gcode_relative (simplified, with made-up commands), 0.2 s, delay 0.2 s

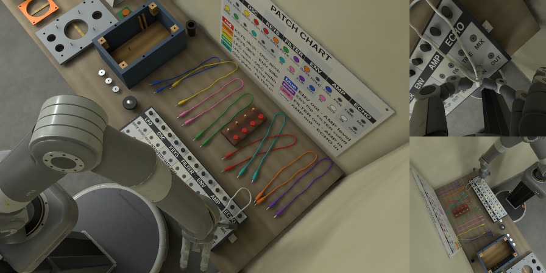R 349 -350 65, -1 0 -100, -85 -53 1, 18, tips 0 -22 157, 30 123 159, 0 19 160, -30 124 157. Base. Camera 311 -425 1184, 23 22 -95, 66 -75 -2

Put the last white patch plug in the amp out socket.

G91 G1 X-0.2 Y-0.1 Z-0.7 A0.0 B0.0 C0.0 S17.9
